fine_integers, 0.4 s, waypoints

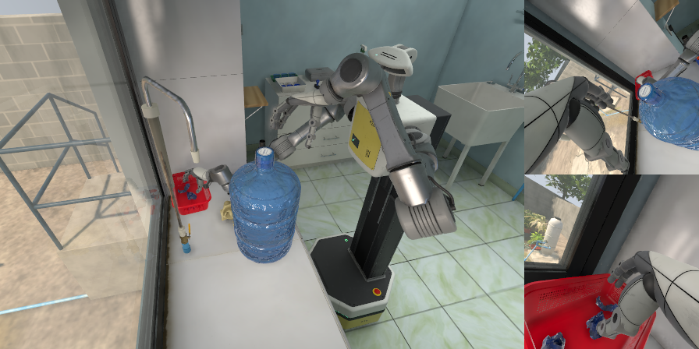R 872 -267 118, 42 -22 -88, 55 -71 44, 69, tips 12 8 134, 26 94 136, 7 93 135, -11 44 71. L 525 237 654, 30 5 -95, -53 84 -13, 95, tips 10 5 134, 25 -107 136, 7 -106 136, -11 -107 132. Camera 770 888 1044, -18 -77 -61, -97 23 0
87200,-26669,11782,25677,9441,4602,6937,1159,803,13421,2569,9370,13578,718,9348,13533,-1074,4360,7079,52543,23675,65388,-8188,27114,-571,9527,950,496,13386,2477,-10655,13555,664,-10647,13572,-1121,-10718,13163

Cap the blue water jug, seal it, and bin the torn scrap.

84556,-26574,17976,25783,9550,4526,6935,1129,791,13416,2565,9360,13573,714,9369,13535,-1077,4388,7033,52524,23676,65397,-8187,27107,-561,9529,997,496,13392,2523,-10673,13554,658,-10748,13569,-1116,-10732,13161
